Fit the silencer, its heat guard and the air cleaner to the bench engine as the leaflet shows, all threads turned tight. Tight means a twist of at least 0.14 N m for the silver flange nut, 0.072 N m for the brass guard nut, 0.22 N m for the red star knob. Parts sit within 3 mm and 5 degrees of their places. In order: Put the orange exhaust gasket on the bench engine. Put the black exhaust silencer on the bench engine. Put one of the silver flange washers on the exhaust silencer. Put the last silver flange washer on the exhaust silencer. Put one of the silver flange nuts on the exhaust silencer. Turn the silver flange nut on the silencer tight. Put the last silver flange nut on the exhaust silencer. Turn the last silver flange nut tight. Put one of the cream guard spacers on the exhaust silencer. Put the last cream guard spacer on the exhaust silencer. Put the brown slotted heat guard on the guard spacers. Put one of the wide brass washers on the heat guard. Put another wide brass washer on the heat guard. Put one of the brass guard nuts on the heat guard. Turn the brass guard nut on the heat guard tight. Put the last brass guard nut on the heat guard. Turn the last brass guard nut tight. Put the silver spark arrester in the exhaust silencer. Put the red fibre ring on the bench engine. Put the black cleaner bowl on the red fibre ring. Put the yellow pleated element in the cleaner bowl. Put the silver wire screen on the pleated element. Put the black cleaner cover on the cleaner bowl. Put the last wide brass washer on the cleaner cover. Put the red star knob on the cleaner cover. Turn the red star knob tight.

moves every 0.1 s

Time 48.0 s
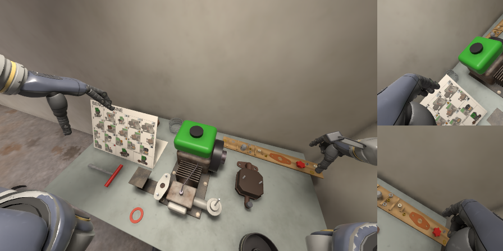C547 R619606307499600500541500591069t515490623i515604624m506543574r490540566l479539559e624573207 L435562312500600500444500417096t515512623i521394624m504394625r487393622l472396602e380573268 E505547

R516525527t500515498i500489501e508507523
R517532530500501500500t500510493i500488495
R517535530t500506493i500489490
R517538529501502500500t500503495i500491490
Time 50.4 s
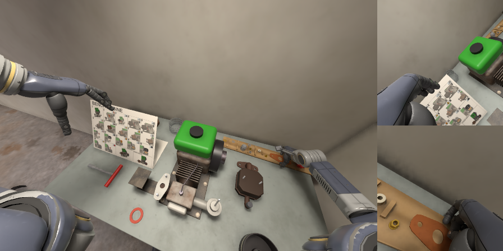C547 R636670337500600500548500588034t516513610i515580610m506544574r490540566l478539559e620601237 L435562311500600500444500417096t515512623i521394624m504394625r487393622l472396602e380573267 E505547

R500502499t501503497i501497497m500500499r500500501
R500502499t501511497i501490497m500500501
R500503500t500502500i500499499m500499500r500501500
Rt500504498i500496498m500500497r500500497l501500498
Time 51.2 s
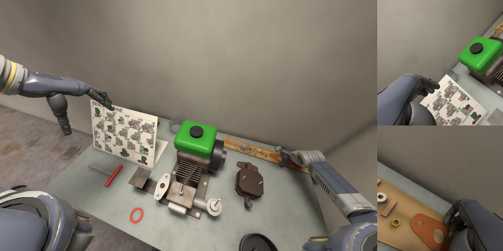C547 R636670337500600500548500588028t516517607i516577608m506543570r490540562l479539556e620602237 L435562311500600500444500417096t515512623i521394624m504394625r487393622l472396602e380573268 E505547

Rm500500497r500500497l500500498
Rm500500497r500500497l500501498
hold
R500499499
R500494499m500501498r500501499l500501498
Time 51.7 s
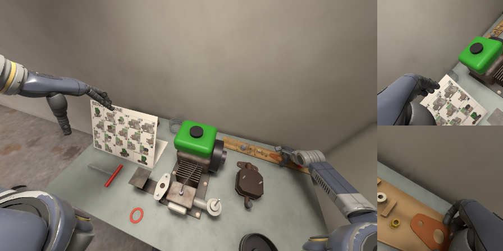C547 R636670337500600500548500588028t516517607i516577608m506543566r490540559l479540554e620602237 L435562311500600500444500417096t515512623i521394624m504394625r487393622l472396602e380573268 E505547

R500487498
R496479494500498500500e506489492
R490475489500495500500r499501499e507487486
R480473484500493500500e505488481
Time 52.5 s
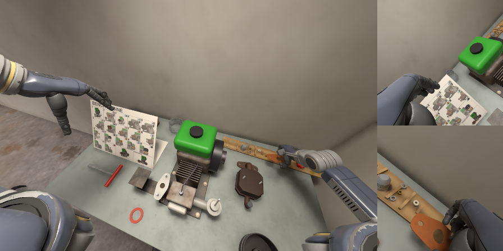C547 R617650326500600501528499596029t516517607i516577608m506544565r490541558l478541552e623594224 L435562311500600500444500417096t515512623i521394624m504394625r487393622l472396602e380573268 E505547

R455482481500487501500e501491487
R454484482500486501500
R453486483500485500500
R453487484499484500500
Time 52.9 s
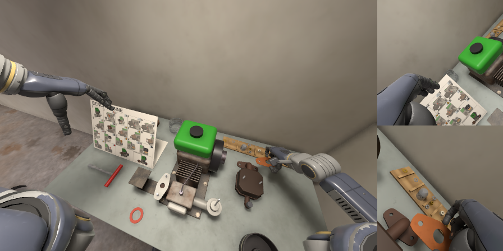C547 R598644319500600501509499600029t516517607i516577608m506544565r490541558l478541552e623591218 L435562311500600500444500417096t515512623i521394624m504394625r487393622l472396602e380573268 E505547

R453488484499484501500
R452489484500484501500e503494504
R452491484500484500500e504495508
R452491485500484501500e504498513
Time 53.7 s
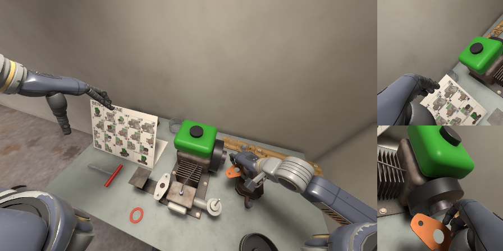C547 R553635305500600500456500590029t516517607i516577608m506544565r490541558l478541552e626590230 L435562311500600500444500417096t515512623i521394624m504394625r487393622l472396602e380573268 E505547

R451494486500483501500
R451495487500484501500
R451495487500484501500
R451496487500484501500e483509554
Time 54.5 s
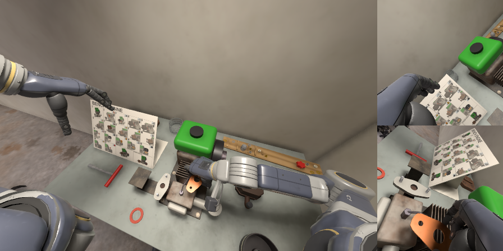C547 R511633295499600499421500561029t516517607i516577608m506544565r490541558l478541552e610599274 L435562311500600500444500417096t515512623i521394624m504394625r487393622l472396602e381573267 E505547

R451499490500486500500e456505545
R450500490500487501500e453503539
R450501491500488501500
R452503494500489501500
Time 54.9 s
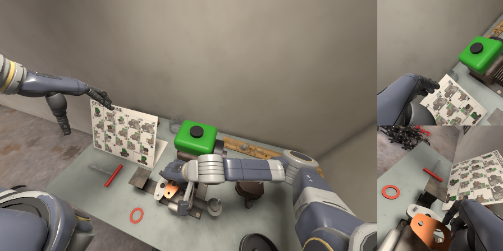C547 R489633291499600499410500544029t516517607i516577608m506544565r490541558l478541552e589601293 L435562311500600500444500417096t515512623i521394624m504394625r487393622l472396602e381573267 E505547

R457506498501490501500
R470509503501493501500
R483510508500496501500
R493506506500498501500
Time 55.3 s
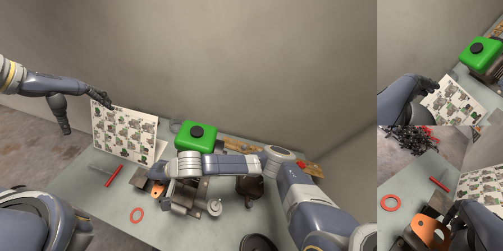C547 R474637293499600498406500533029t516517607i516577608m506544565r490541558l478541552e576601298 L435562311500600500444500417096t515512623i521394624m504394625r487393622l472396602e381573267 E505547

hold
hold
hold
R501500499
hold
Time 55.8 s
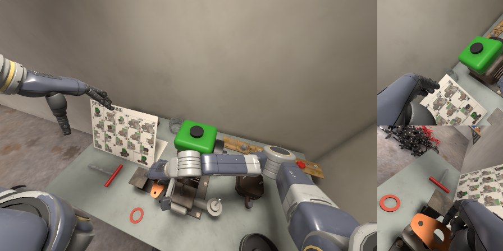C547 R474637293499600499406499533029t516517607i516577608m506544565r490541558l478541552e576601298 L435562311500600500444500417096t515512623i521394624m504394625r487393622l472396602e381573267 E505547

R502500499
R502500499
hold
R501500499
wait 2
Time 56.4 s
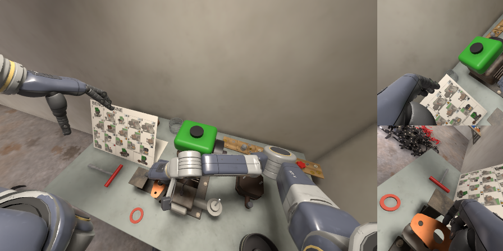C547 R475637293499600499406499533029t516517607i516577608m506544565r490541558l478541552e576601298 L435562311500600500444500417096t515512623i521394624m504394625r487393622l472396602e381573267 E505547

R502504499502499498500
R503508499503499497500e498496502
R503509499502499498500
R501507500
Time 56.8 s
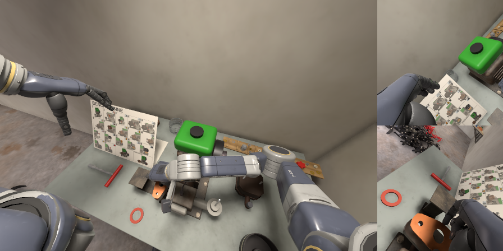C547 R475640294501600501405501532029t516517607i516577608m506544565r490541558l478541552e576601298 L435562311500600500444500417096t515512623i521394624m504394625r487393622l472396602e381573267 E505547

R501504499
Rt499504499i501494498r500501500
hold
hold
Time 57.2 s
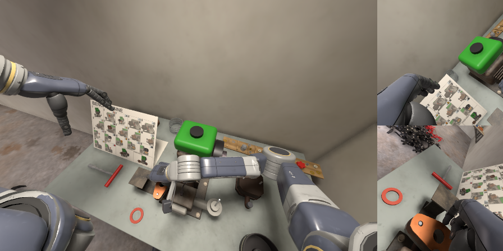C547 R475642294502600502405501532029t516517607i516577608m506544565r490542558l478541552e576602297 L435562311500600500444500417096t515512623i521394624m504394625r487393622l472396602e381573267 E505547

hold
hold
R500499499
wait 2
R501499500
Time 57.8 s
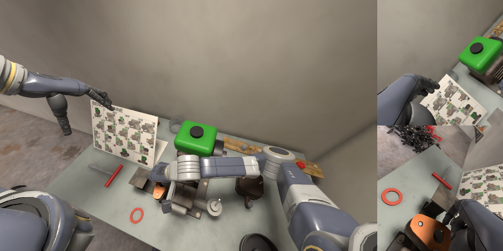C547 R475642294502600502405501532029t516517607i516577608m506544565r490542558l478541552e576602297 L435562311500600500444500417096t515512623i521394624m504394625r487393622l472396602e381573267 E505547

hold
R501499499
R501500499501501500500
R501501499
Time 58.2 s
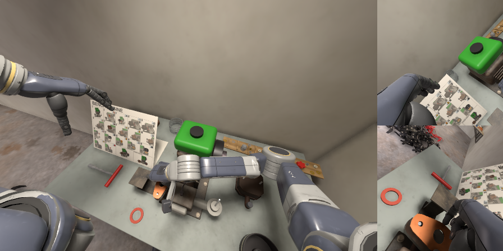C547 R475642294502600502405501532029t516517607i516577608m506544565r490542558l478541552e576602297 L435562311500600500444500417096t515512623i521394624m504394625r487393622l472396602e381573267 E505547

R501502499
R501503499
R501504499
R501505499
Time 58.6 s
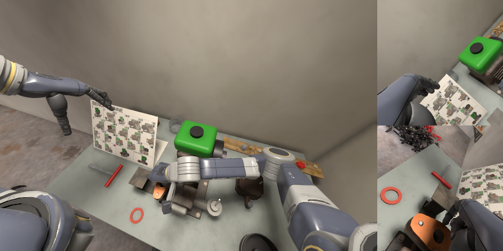C547 R475643294502600502405501533029t516517607i516577608m506544565r490542558l478541552e576602297 L435562311500600500444500417096t515512623i521394624m504394625r487393622l472396602e381573267 E505547

R501506499
R501507499
R501506499
R501505499i501496499
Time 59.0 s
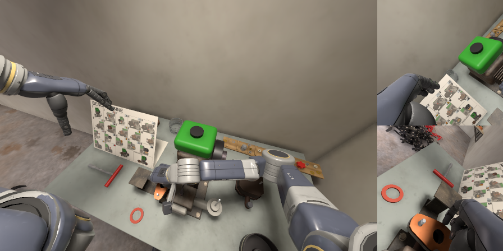C547 R475646294502600502405501533029t516517607i516577608m506544565r490542558l478541552e577604296 L435562311500600500444500417096t515512623i521394624m504394625r487393622l472396602e381573267 E505547

Rt500501500i500499500
Rt500499500i500501500
Rt500498501i500502501
Rt499497501i499503502
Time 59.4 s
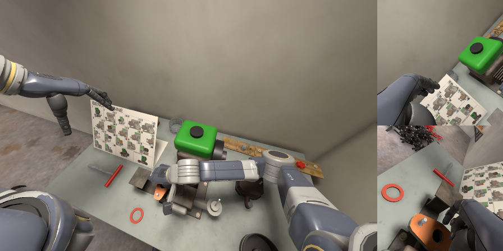C547 R475647294502600502405501533029t515517607i516577608m506544565r490542558l478541552e577604296 L435562311500600500444500417096t515512623i521394624m504394625r487393622l472396602e381573267 E505547

Ri499502501m500499504r500499502l500499502
Rt500499500m500500506r500498504l500499504
Rm500500506r500497504l500499503
Rm500500505r500499505
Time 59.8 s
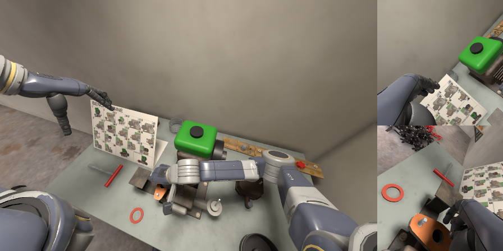C547 R475647294502600502405501533033t515514608i515579609m506544570r490540561l478540555e577604296 L435562311500600500444500417096t515512623i521394624m504394625r487393622l472396602e381573267 E505547

Rm500500504r500500504l500500502
hold
R501498499r500500502
R501487499500501500500l501500502
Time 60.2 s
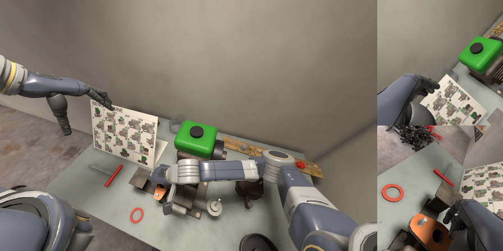C547 R475646294502600502405501533032t515514608i515579609m506544574r490540565l478540557e577604296 L435562311500600500444500417096t515512623i521394624m504394625r487393622l472396602e381573267 E505547

R501474499500504500500r500500501e496490509
R502465499500514501500e489491510
R504463499500524501500l500500501e481494509
R506465500500529500500l500499501
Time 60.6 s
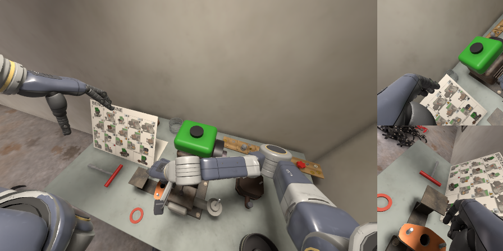C547 R476632294501600502414500551032t515514608i515579609m506544574r490540566l479540559e572600299 L435562311500600500444500417096t515512623i521394624m504394625r487393622l472396602e381573267 E505547

R507469500500530500500
R509472500500530500500
R511475500500530500500
R512476500500531500500e472483511
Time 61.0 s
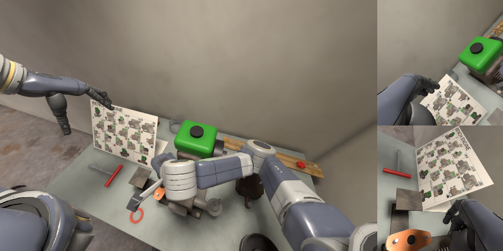C547 R480620294501600501446500584032t515514608i515579609m506544574r490540566l478539559e559599302 L435562311500600500444500417096t515512623i521394624m504394625r487393622l472396602e381573267 E505547

R514477500499530500500e477465516
R515478500500529500500e485441522
R516480501500528500500e491422520
R520480501500529500500e495419512
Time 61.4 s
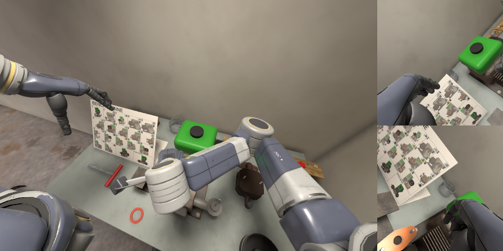C547 R486610295500600500487500599032t515514608i515579609m506544574r490540566l478539559e552575310 L435562311500600500444500417096t515512623i521394624m504394625r487393622l472396602e381573267 E505547

R524480501500530500500e499428503 L501499498
R526486501500527500500e505445498
R526494502499523500500e510463496
R518499501499515500500e507480497
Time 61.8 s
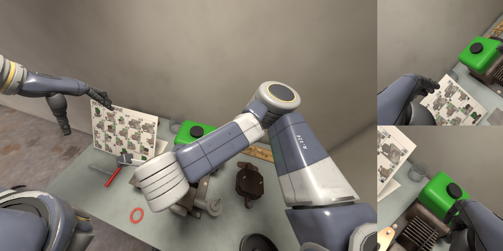C547 R497604296500600500528500596032t515514608i515579609m506544574r490540566l478539559e554550311 L435562311500600500444500417096t515512623i521394624m504394625r487393622l472396602e381573268 E505547

R507500500
hold
hold
hold
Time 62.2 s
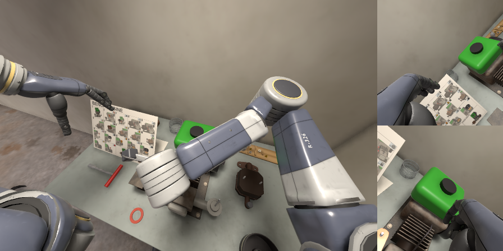C547 R498605296500600500533500594032t515514608i515579609m506544574r490540566l478539559e555548310 L435562311500600500444500417096t515512623i521394624m504394625r487393622l472396602e381573267 E505547

hold
Rt500500501i500501501m500500501
Rt501493507i500511504m499502510r500500503
Rt501478511i501528504m498520531r499506523l501498510
Rt501464507i504540500m498557540r496537546l498514537
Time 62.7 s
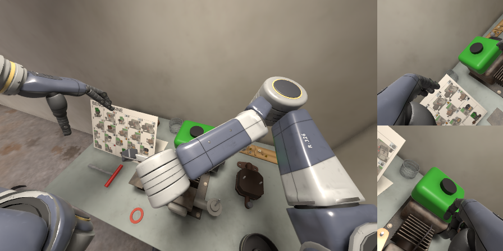C547 R498605296500600500533500595059t516501617i516598614m505552595r490541580l479537565e555548310 L435562311500600500444500417096t515512623i521394624m504394625r487393622l472396602e381573267 E505547

Rt499457492i506536495m499580524r496575540l493554543
Rt497469488m500563505r498577518l488581518
Rt498483489i502511495m500533493r501551496l490571491
Rm500513494r502519493l496539478
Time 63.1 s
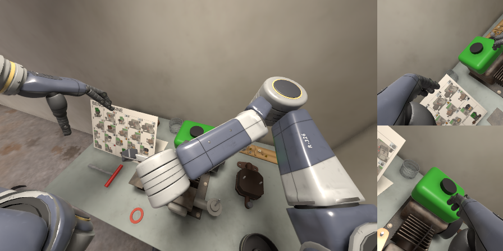C547 R498605296500600500533500595096t514466609i521627608m504624611r487618611l468612597e555549310 L435562311500600500444500417096t515512623i521394624m504394625r487393622l472396602e381573267 E505547

Rt501498497r501513493l501513488
R506499499t501506505i500493505m500495505r500499504l504497503e505493498
R518499500t501512509i500487510m500489509r500493508l504491510e520482496
R532500501500501500500t500512509i500488510m500488510r500489509l503490510e533473491
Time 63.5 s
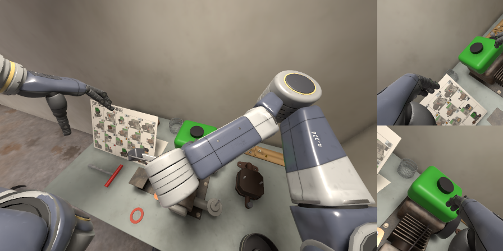C547 R503604296500600500533500594096t515471613i521621614m504621616r487621613l471616593e559545309 L435562311500600500444500417096t515512623i521394624m504394625r487393622l472396602e381573267 E505547

R543504502500503500500t500508506i500497502m500501499r500497502l501498502e543479489
R549508503500505500500t500501501m500501499r500498501l500499501e549493489
R551510503500507500500t500497498i500497502m500497502r500499501l500499501e550502487
R550512503500510500500t500498498i500497503m500496504e548504484
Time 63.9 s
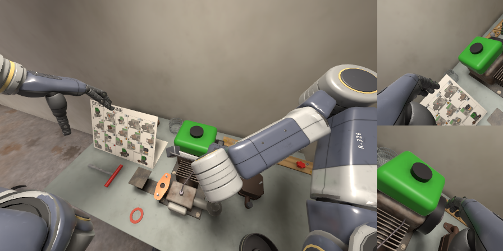C547 R524608298500600500541500591096t515474615i521618616m504619617r488617615l472614595e579540304 L435562311500600500444500417096t515512623i521394624m504394625r487393622l472396602e381573267 E505547

R549514503500515500500t500501501m500495504e543506482
R549515502500520499500t500504502i500498501r500499500e537500481
R548516502500525499500i500498501m500498500e529491479
R545517503500529500500t500500499e524494481
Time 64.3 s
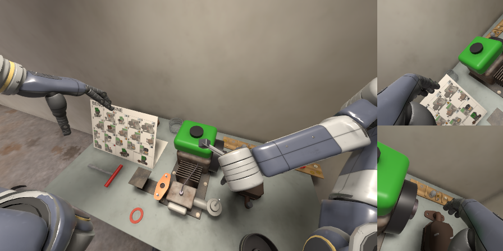C547 R546615300500600500569500572096t515478617i521615618m504616620r488616616l472613596e596539295 L435562311500600500444500417096t515512623i521394624m504394625r487393622l472396602e380573267 E505547

R541517503500530500500t500501501i501500500
R538517502500531499500t500503502i500499501m500499501
R535517502500531499500t500506503i500498501m500498501
R532518502500531500500t500499499i500501500m500501500e515513490
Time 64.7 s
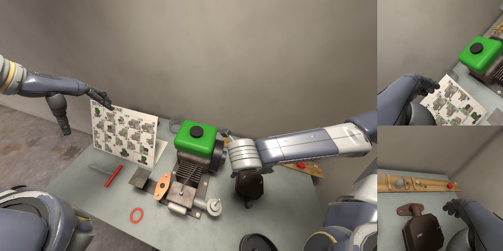C547 R562623301500600499595500532096t515481619i521614619m504614620r488616616l472613596e606543289 L435562311500600500444500417096t515512623i521394624m504394625r487393622l472396602e380573267 E505547

R529520501501530500500t500498499i500501499e512514492
R527522501501530499500e511517494
R525525501500531499500t501499500
R520527501500528500500t499500500e516541490
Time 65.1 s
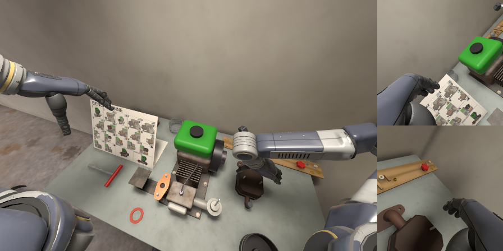C547 R574634302500600500599500486096t516478618i521615618m504616619r488616616l472613596e611551286 L435562311500600500444500417096t515512623i521394624m504394625r487393622l472396602e381573267 E505547

R513526501500523500500t499500500e518569483
R508521500500517500500t499500500e511571481
R503511499500509500500e503542488
R500503499
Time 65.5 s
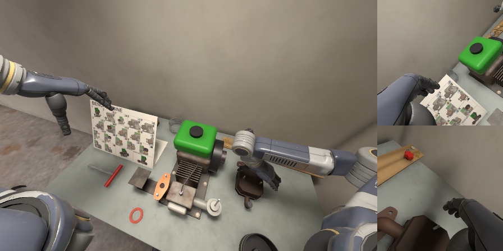C547 R576642302500600499594500465096t515478618i521615618m504616619r488616616l472613596e616576279 L435562311500600500444500417096t515512623i521394624m504394625r487393622l472396602e380573267 E505547

hold
hold
hold
R501507498501500500500
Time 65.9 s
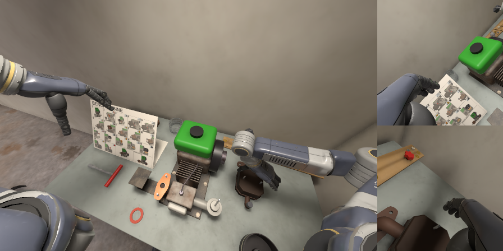C547 R576642302500600500594500466096t515478618i521615618m504616619r488616616l472613596e616577279 L435562311500600500444500417096t515512623i521394624m504394625r487393622l472396602e380573267 E505547

R501516498501499500500
R500520498501499500500
R499521498
R500520499
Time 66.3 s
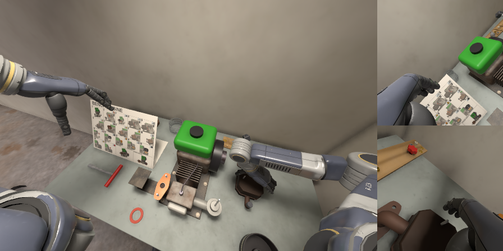C547 R576651302500600501594500466096t515478618i521615618m504616619r488616616l472613596e615581279 L435562311500600500444500417096t515512623i521394624m504394625r487393622l472396602e380573267 E505547

R500518499
R500514499
R501510499
R501505499
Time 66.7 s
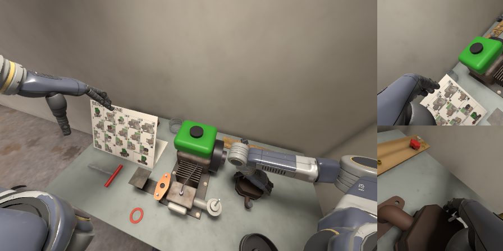C547 R576657302500600501594500466096t515478618i521615618m504616619r488616616l472613596e614584278 L435562311500600500444500417096t515512623i521394624m504394625r487393622l472396602e380573267 E505547

hold
R500500499
Rt500504502i500497502m500496502r500497502l500496503
Rt500512506i500489506m500488506r500489506l500489507
Ri500489506l500490507
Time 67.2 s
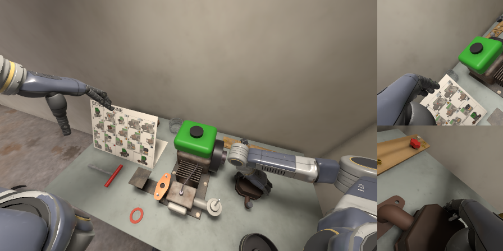C547 R576657302500600501594500466096t514483621i521611621m504609623r488610620l472606601e614584278 L435562311500600500444500417096t515512623i521394624m504394625r487393622l472396602e380573267 E505547

Rt501510504i500489505m500489503r500489504l500492505
Rt501509502i500497500m500503498r500499501l500501500
hold
Ri500498500
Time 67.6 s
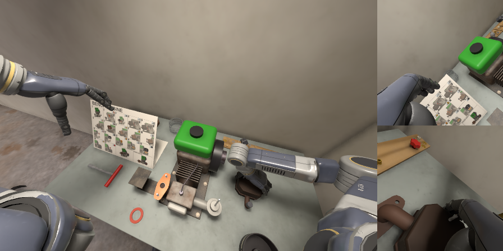C547 R576657302500600500594500467096t515487622i521610621m504609623r488608621l472606601e614584278 L435562311500600500444500417096t515512623i521394624m504394625r487393622l472396602e380573267 E505547

Ri500497501m500501500r500498501
Rt500505501i500495502m500499500r500496501l500498501
Rt500506502i500494503m500498501
Rt499507502i500493503
Rt498508502l501500500
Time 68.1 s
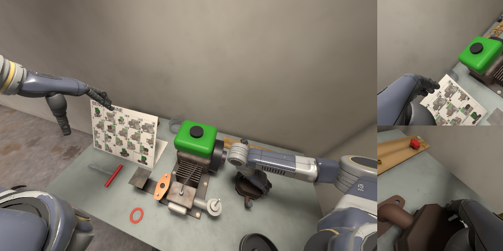C547 R576657302500600501594500466096t516486622i521611621m504608623r488607621l472605602e614584278 L435562311500600500444500417096t515512623i521394624m504394625r487393622l472396602e380573267 E505547

Rt498511502i499492502m500499500l501501499
Rt498512502r500496501
Rt498513502i499491503m500498500
Ri500490503m500497500l499500500
Rt497512502i500488504m500496501l499500500
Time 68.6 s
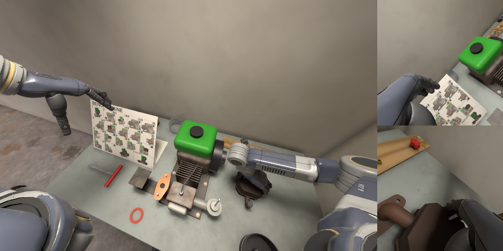C547 R576657302500600501594500466096t516489623i521611621m504609623r487608621l472606601e614584278 L435562311500600500444500417096t515512623i521394624m504394625r487393622l472396602e380573267 E505547

hold
Rt496514502i500487504m500495501r501494502
hold
Rt496516502i500486504m500494501r501493502
Rt496517502i499485504
Rt496518502i499484505m500493501r500492502
Rt495519502r500491502
Rt495520502i500483505m500492501
hold
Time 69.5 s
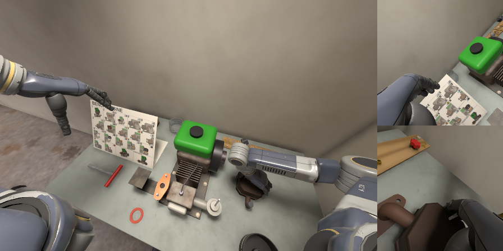C547 R576657302500600501594500466096t516490623i521611621m504609623r488609621l472606601e615584278 L435562311500600500444500417096t515512623i521394624m504394625r487393622l472396602e380573267 E505547

R499498499t495522502i500480505r501491502 L493500504500498500500e498498494
R499495499 L483500510500496500500e495495485
R500491499t495524502i500480505m501490501 L469504507500493500500e491495466
R500486499t496526502 L457510498500490500500e490497447
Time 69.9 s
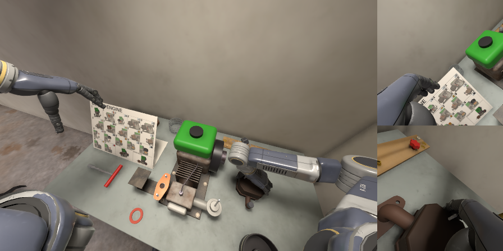C547 R576655301500600500594500466096t514490623i521609621m504609623r488609621l472606601e614584278 L424564314500600499451499413096t515512623i521394624m504394625r487393622l472396602e378571259 E505547

R500482499500498499500 L453515489501488500500e495508447
R500477499501496500500t497528502i499480505m500489502r501490503e502485503 L454519485501487500500e502519460
R501476500500494500500e502475506 L459523483500488500500e506526468
R501476502500491500500t498530502i499478506m500488502r500489503e501468509 L465526482500489501500e509528470
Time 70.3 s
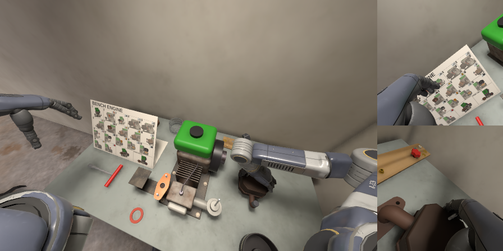C547 R576648302500600501596500471096t513490623i521610621m504609623r488609621l472606601e616577279 L407571309501600500466500406096t515512623i521394624m504394625r487393622l472396602e378579240 E505547

R500475502500488500500e501469506 L475525483500492501500e510529479
R499472500500486500500t499532501i499476505m501487501r501487503l500499501e502474502 L485521484500495500500e510526487
R499470500500484500500e503475498 L494513490500497500500
R498469501500483500500t499534501i499474505e503476496 L499504496
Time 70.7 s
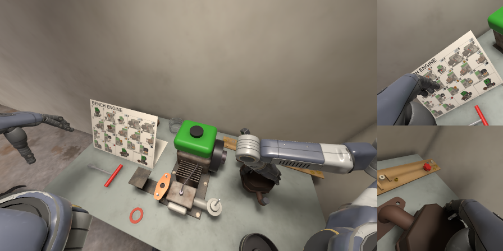C547 R576636303500600501600500493096t514491623i521610621m504609623r488609621l472606601e617565280 L400580303501600500475500403096t515512623i521394624m504394625r487393622l472396602e382589232 E505547

R497470502500483500500t498535501m500486501e502475496
R496471502500483500500t498536501i499473506
R495472501501482500500t498537501r501487503
R495472500501482500500t498539500i499472505m501485501l500499501 L500499498
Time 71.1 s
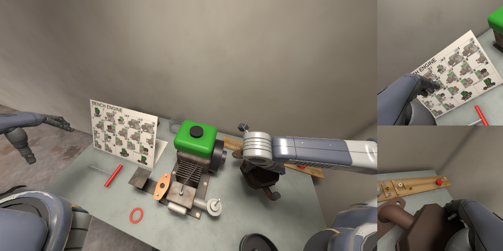C547 R574625304499600501598500520096t515490623i521610621m504609623r488609621l472605601e618555277 L399581303500600500475500403096t515512623i521394624m504394625r487393622l472396602e382589232 E505547

R494474500500482499500
R493475501500482499500t498541500i499470506m501484502r501486503
R492475502500483500500t498542500l500498501e504497491
R491476501500483500500t498543499i499469505m501483501r501485503l500497501e507500490
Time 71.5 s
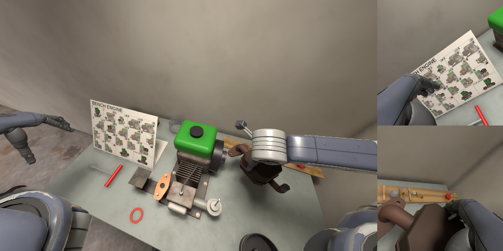C547 R571614305500600500589500546096t515491623i521610621m504609623r488609621l472605602e620550274 L399581303500600500475500403096t515512623i521394624m504394625r487393622l472396602e382589232 E505547

R491478501500482500500t498545499i499468505l500498501e505502491
R490478501501482500500i499467505m501482501l500501499e505506492
R488479501501483501500t498547498l500502499
R488480501500483501500
